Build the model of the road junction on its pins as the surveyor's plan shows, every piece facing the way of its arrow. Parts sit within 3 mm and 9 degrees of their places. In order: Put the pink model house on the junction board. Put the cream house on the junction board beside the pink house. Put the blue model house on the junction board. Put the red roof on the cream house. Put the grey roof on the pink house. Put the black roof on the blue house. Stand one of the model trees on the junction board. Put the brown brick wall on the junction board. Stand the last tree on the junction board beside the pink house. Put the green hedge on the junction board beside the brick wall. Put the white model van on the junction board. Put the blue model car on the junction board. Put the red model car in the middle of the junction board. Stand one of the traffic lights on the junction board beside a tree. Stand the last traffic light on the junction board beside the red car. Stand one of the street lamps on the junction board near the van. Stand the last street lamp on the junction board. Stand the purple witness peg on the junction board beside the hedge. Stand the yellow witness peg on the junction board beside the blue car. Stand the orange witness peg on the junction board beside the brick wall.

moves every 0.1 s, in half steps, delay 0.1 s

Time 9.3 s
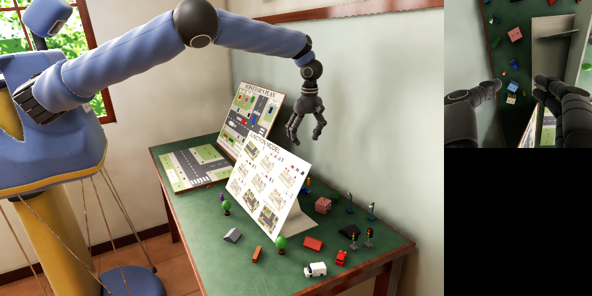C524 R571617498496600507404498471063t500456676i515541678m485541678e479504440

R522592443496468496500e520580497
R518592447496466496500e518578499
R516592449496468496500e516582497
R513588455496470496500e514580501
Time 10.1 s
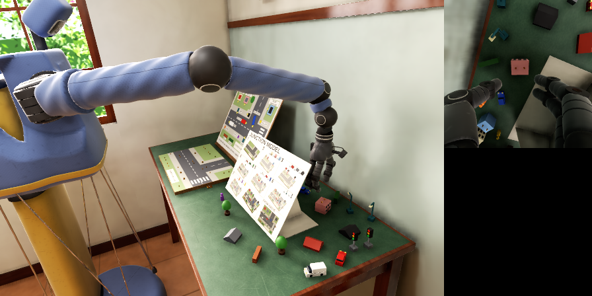C524 R580655476498600501425499433063t500456676i515542678m485542678e484532436

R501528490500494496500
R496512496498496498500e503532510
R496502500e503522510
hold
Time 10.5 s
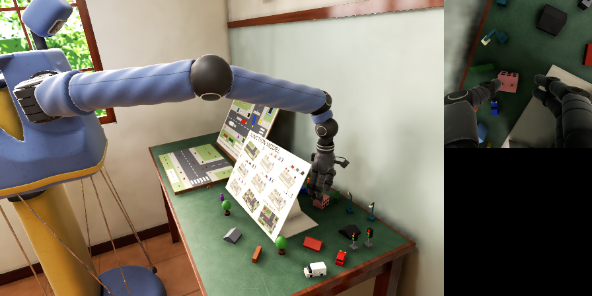C524 R581663474500600500430500429063t500456676i515542678m485542678e484537436

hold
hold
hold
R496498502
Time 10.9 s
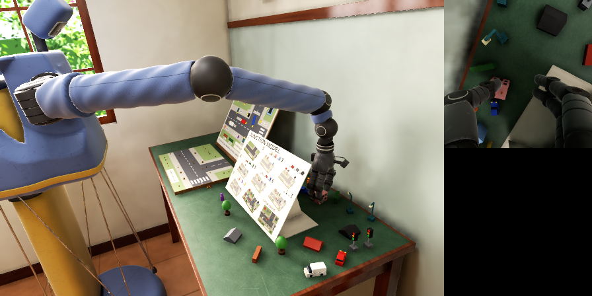C524 R581663474500600500430500429063t500456676i515542678m485542678e484537435

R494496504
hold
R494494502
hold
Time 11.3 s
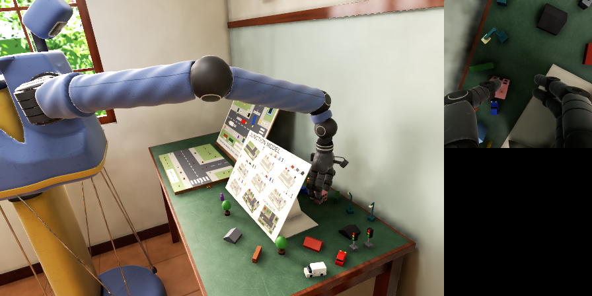C524 R581663474500600500430500429063t500456676i515542678m485542678e484537435

hold
R499492510500504500500
R501488520500508500500
R503484538500514500500
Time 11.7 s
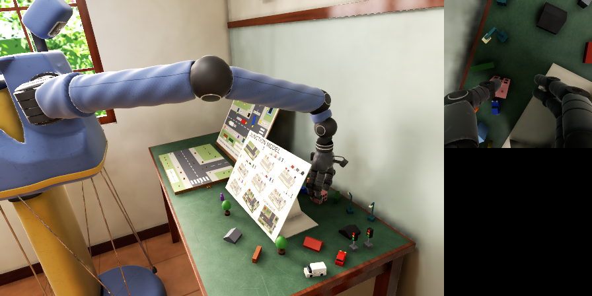C524 R581662475500600500428500430063t500456676i515542678m485542678e484537435

R504482550500518500500
R504488556500520500500
R502496552500518500500
R501504536500514500500
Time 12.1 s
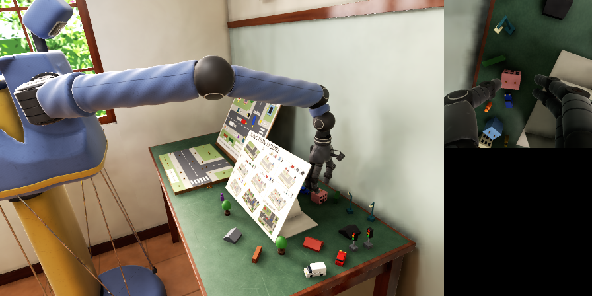C524 R582660485500600500420500440063t500456676i515542678m485542678e486538442

R500506524500508498500
R497506510
hold
R496496500500500500500
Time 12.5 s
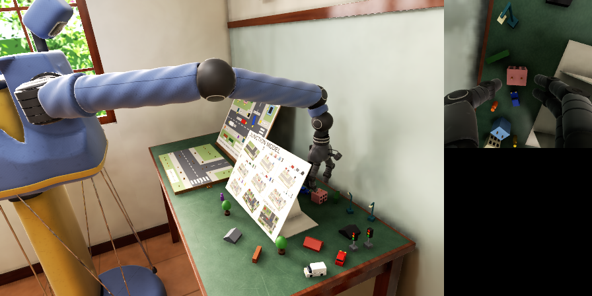C524 R583662489500600500417500444063t500456676i515542678m485542678e486540446

hold
R498498502
R500510500500502500500
R502522498
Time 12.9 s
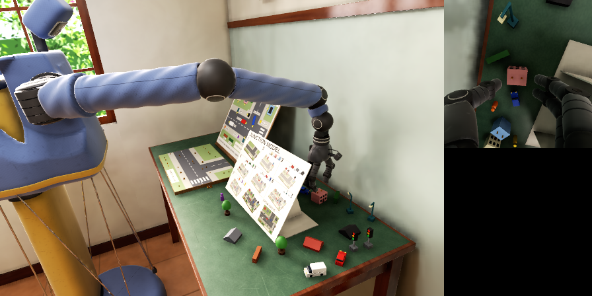C524 R583662489500600500417500444063t500456676i515542678m485542678e487540447

R502538500500502500500
R500548502
R496544502
R496530500
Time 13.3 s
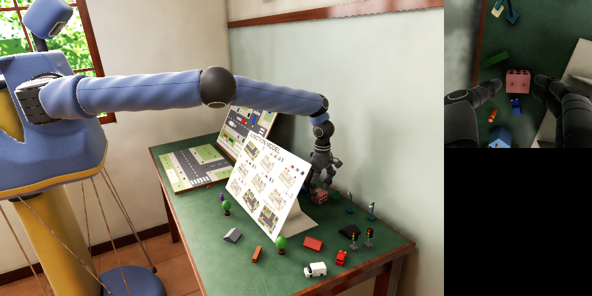C524 R584671489499600500416500445063t500456676i515542678m485542678e487546450

R496512502
hold
hold
R496496500t500504500i500496500m500496500
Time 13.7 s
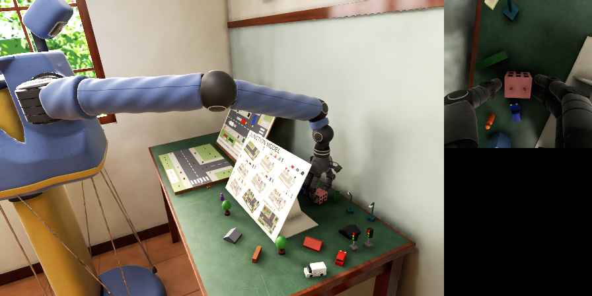C524 R584674489500600501416500446063t500456676i515542678m485542678e487549450

Rt500512500i500489500m500489500
Rt500503500i500498500m500498500
Rt500502500i500498500m500498500
Rt500501500
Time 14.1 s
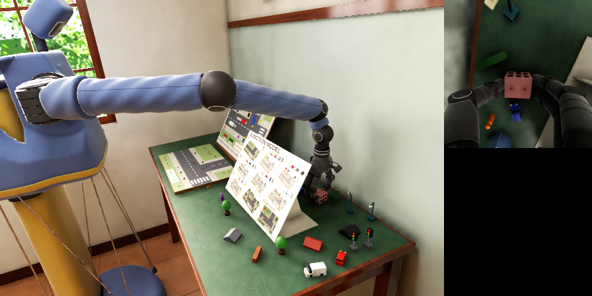C524 R584674489500600501416500446051t500462676i515536678m485536678e487549450

Rt500506499i500496499m500496499
Rt500503500i500497500m500497500
Rt500499500i500496500m500501500
Rt500503500i500499500m500499500
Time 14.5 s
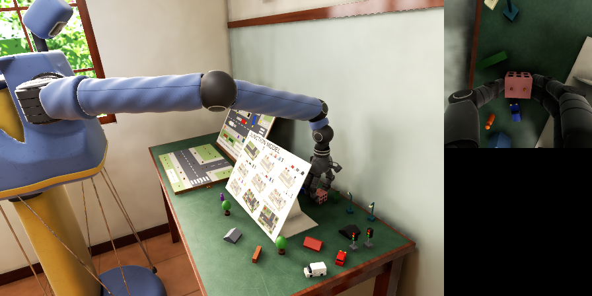C524 R584674489500600501416500446048t500464676i515534678m485535678e487549450

Rt500507498i500497499m500496499
Rt500511498i500494499m500493499
hold
Ri500492499m500492499
Rt500509498
hold
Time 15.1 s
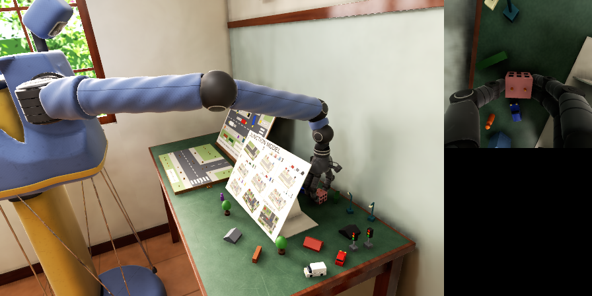C524 R584674489500600501416500446045t500466676i515534678m485534678e487549450

R496494502
R496482502
R496466504500502500500
R489442511498506500500
R480424525498514500500
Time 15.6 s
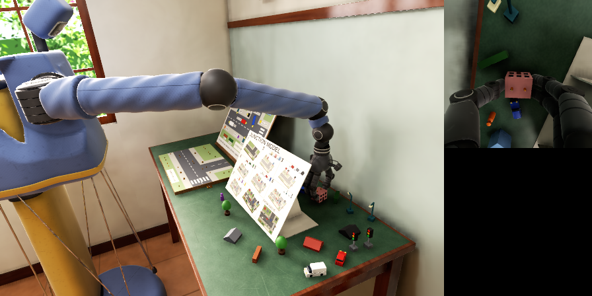C524 R584671489500600501416500446045t500466676i515534678m485534678e487547449

R467414546496524500500
R453416565494536502500
R444422582492544501500e501466534
R439428590492548503500e500454550
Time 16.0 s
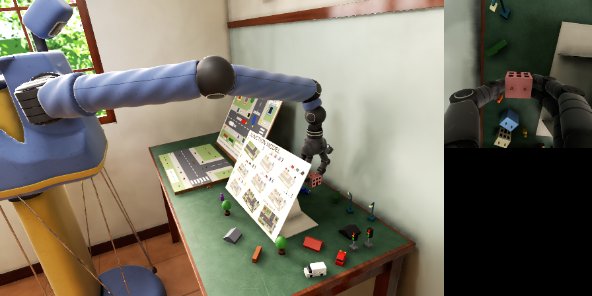C524 R578655498500600498408500461045t500466676i515534678m485534678e486537447

R435434593494552504500e501440568
R433434597494554506500e498436580
R431438595492554505500e496444586
R431442597491556507500e492452586
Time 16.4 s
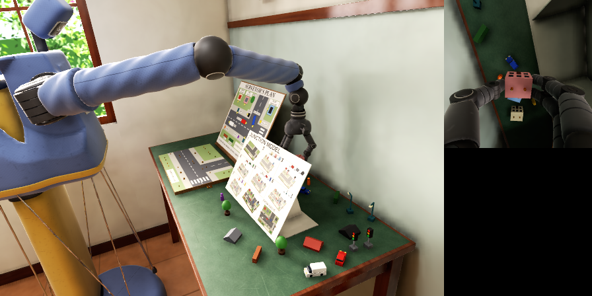C524 R565642517497600494400497497045t500466676i515534678m485534678e486524456

R429446597493556508500e490456583
R425448597495556508500e488454579
R417454592496552506500e487460561
R411460590498548506500e489468545
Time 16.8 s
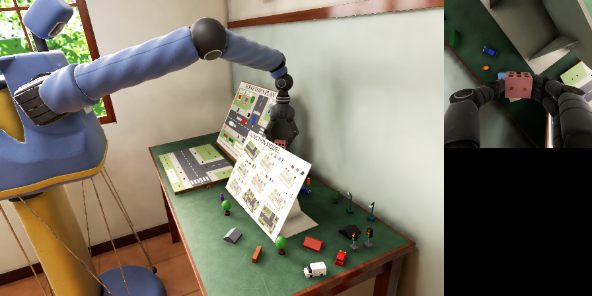C524 R551631536491599492407494536045t500466676i515534678m485534678e483512470

R402476583498542504500e492480527
R396488579500534502500e497492512
R394506580502526500500e504512506
R399516585504522498500e507526513
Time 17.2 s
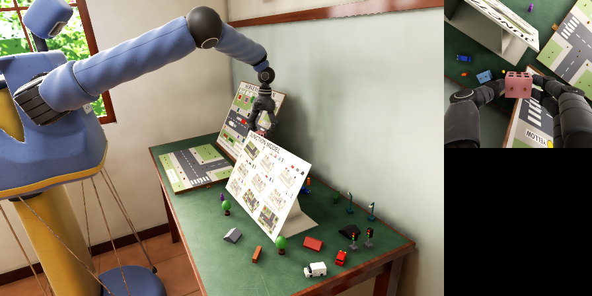C524 R531625554487599493422494563045t500466676i515534678m485534678e481505474

R403526589504520498500e508534525
R407530589502518498500e505532534
R409534592502518496500
R411536590502518494500
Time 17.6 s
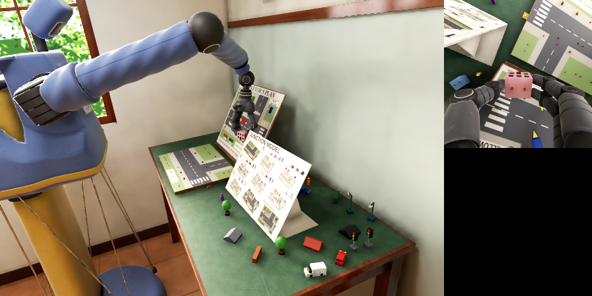C524 R511630572489599497433495574045t500466676i515534678m485534678e482509479

R411536590502518494500
R411540588502516496500e499540562
R413542588502516494500e495536570
R413542590502518494500
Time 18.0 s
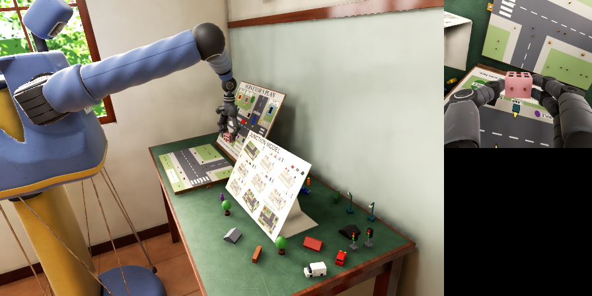C524 R494639590492600499442497582045t500466676i515534678m485534678e482517491

R415544588502518494500
R416548584500518494500
R418552582500516494500e480546587
R422556576500516496500
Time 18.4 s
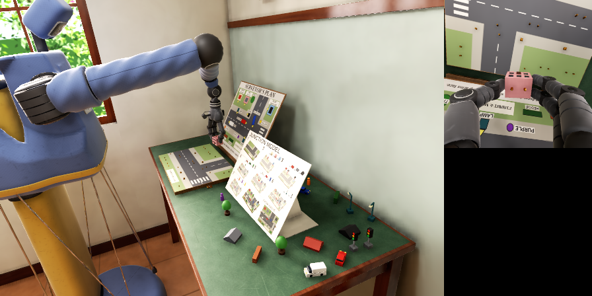C524 R476649609497600500454499589045t500466676i515534678m485534678e480526508

R437554564500514496500
R450550548500510496500
R468540532500506496500
R479528518502504498500
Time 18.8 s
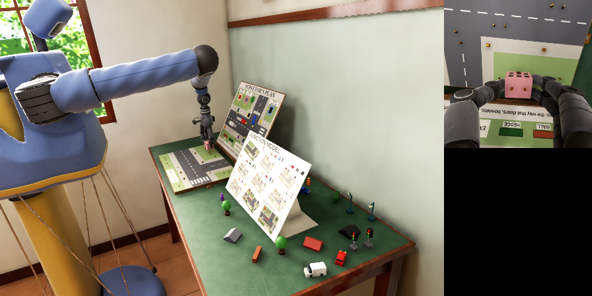C524 R463661623500600499463500593045t500466676i515534678m485534678e475535523

R489512507
R496502502
R498498500
hold
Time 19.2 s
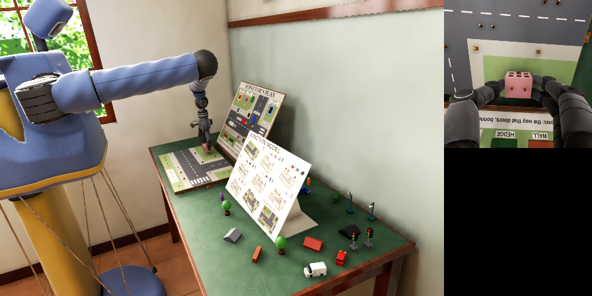C524 R461665625500600500464500593045t500466676i515534678m485534678e474539526

hold
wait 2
R500498500
hold
hold
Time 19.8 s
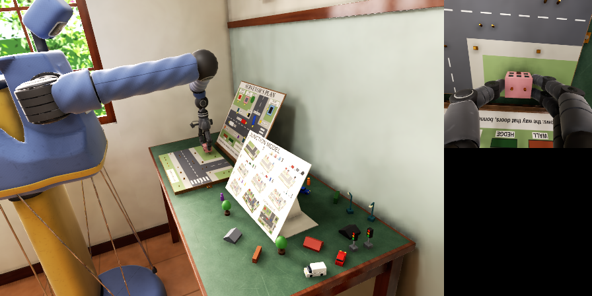C524 R461665625500600500464500593045t500466676i515534678m485534678e474539526

hold
R504504498
R510510497502502498500
R508510497
R502504498
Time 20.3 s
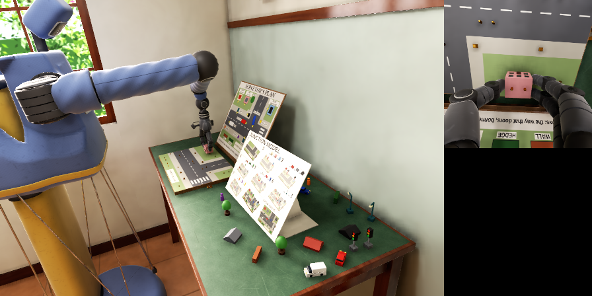C524 R463667624501600501465499594045t500466676i515534678m485534678e475540525

R498504500
R498506502
R498508502
R498508502
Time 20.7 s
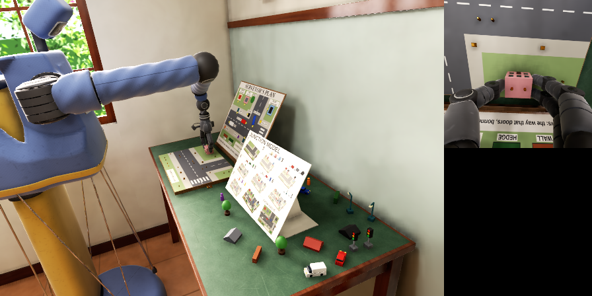C524 R463668624501600501465499594045t500466676i515534678m485534678e475541525

R498510500e498502506
R498508500e498502506
R498504500e500506502
hold
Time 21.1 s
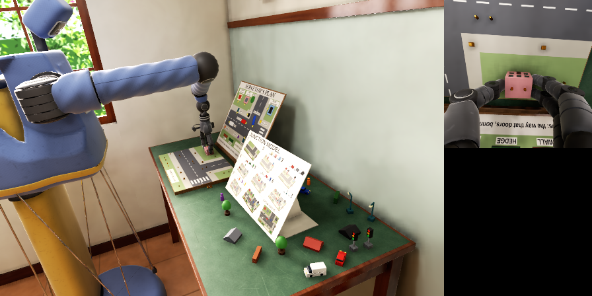C524 R463670625501600501465499594045t500466676i515534678m485534678e474541525

hold
hold
R498498502
hold
hold
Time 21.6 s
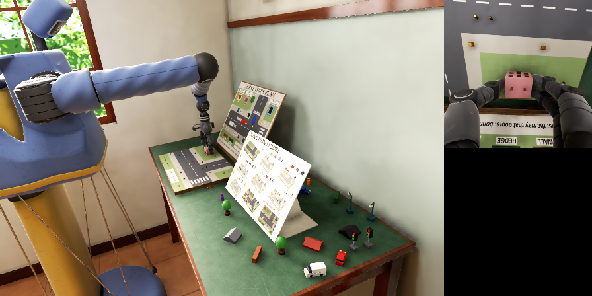C524 R463670625501600501465499594045t500466676i515534678m485534678e475541525

hold
R498498500
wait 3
Rt500508498i500492498
Rt500504499i500496499m500497499
Rt500499500i500501500m500501500
Rt500499500i500502500m500502500
Rt500497500i500503500m500503500
Rt500496500i500504500m500504500
Rt500495500i500504500m500504500
Rt500496500
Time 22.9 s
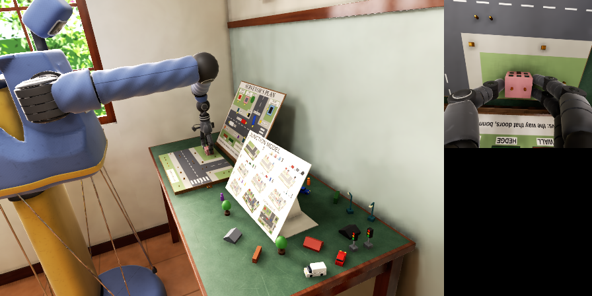C524 R463670625501600501465499594052t500463676i515537678m485537678e475541525

hold
R496490500
R496478500
R498454498
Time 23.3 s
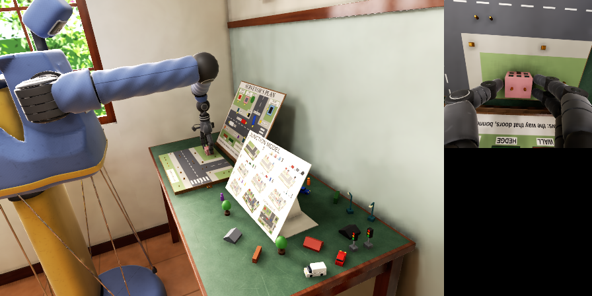C524 R463669625501600501465499594058t500459676i515540678m485540678e475541525

R502430496t500499500i500501500m500501500
R513416487500496500500t500498500i500502500m500502500
R526420472500492502500t500498500e508446467
R546426451500488502500e516448443
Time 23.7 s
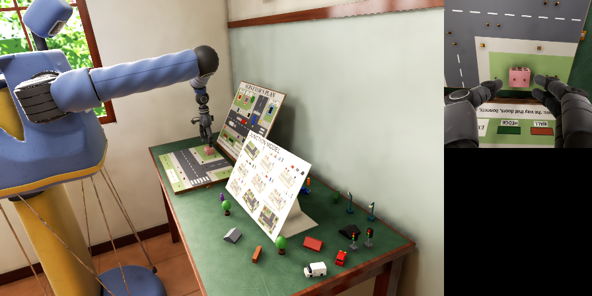C524 R464657623501600502464499593060t500458676i515540678m485541678e476533522

R563434432502482504500i500501500e522450421
R578442420502478504500
R585446414502476504500
R585454412502476504500
